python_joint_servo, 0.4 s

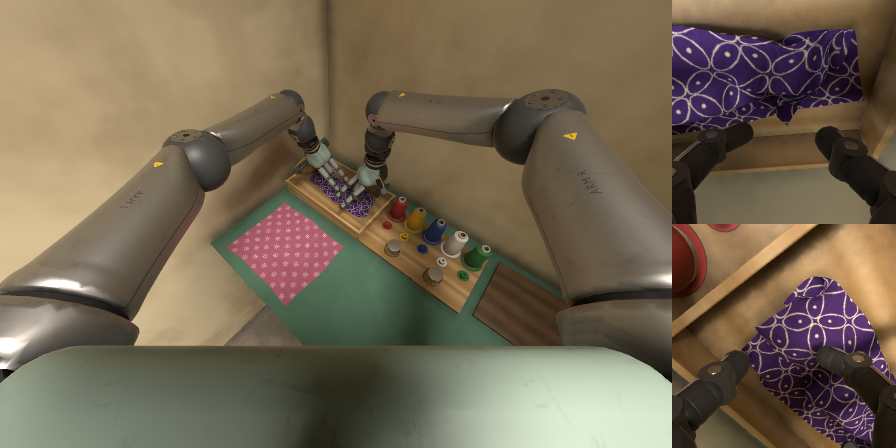R joints 93 13 -113 65 -70 11 36, 634 -111 871, 2 0 -100, -30 95 0, 46, tips 0 -33 145, 23 102 129, 0 30 147, -23 103 129. L joints 82 4 -93 35 -59 3 -20, 764 39 870, 29 -26 -92, 77 64 6, 43, tips 0 31 145, 23 -101 130, 0 -29 147, -23 -99 133. Torso joints 739. Base. Head 0 56. Camera 125 0 1455, 56 0 -83, 0 -100 0
right.servo_j([1.629, 0.230, -1.968, 1.140, -1.226, 0.195, 0.627])
right.gripper.move(0.046)
right.move_thumb(0.000, -0.033, 0.145)
right.move_index(0.023, 0.102, 0.129)
right.move_middle(0.000, 0.030, 0.147)
right.move_ring(-0.023, 0.103, 0.129)
left.servo_j([1.426, 0.073, -1.631, 0.604, -1.022, 0.050, -0.355])
left.gripper.move(0.043)
left.move_thumb(0.000, 0.031, 0.145)
left.move_index(0.023, -0.101, 0.130)
left.move_middle(0.000, -0.029, 0.147)
left.move_ring(-0.023, -0.099, 0.133)
torso.move(0.739)
base.move(0.000, 0.000, 0.000)
head.move(0.001, 0.977)

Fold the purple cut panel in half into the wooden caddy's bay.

right.servo_j([1.620, 0.223, -1.969, 1.114, -1.231, 0.205, 0.634])
right.move_thumb(0.000, -0.034, 0.145)
right.move_middle(0.000, 0.031, 0.147)
right.move_ring(-0.023, 0.103, 0.128)
left.servo_j([1.407, 0.089, -1.597, 0.623, -1.011, 0.018, -0.288])
left.move_index(0.023, -0.103, 0.129)
left.move_middle(0.000, -0.029, 0.146)
left.move_ring(-0.023, -0.103, 0.128)
